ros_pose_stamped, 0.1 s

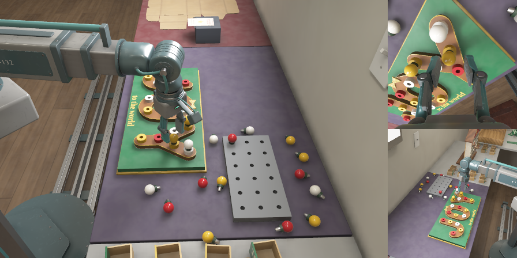R 362 -441 860, 4 3 -100, -100 8 -3, 38. Base. Camera -62 -899 1457, 54 49 -69, 67 -74 0
pose: {position: {x: 0.3619, y: -0.4410, z: 0.8598}, orientation: {x: -0.678, y: 0.735, z: -0.002, w: 0.024}}
gripper: {position: 0.0385}
base: {forward: 0.0000, left: 0.0000, turn_left: 0.000}

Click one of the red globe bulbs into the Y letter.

pose: {position: {x: 0.3255, y: -0.4709, z: 0.8668}, orientation: {x: -0.604, y: 0.790, z: 0.004, w: 0.106}}
base: {forward: 0.0001, left: 0.0000, turn_left: 0.000}
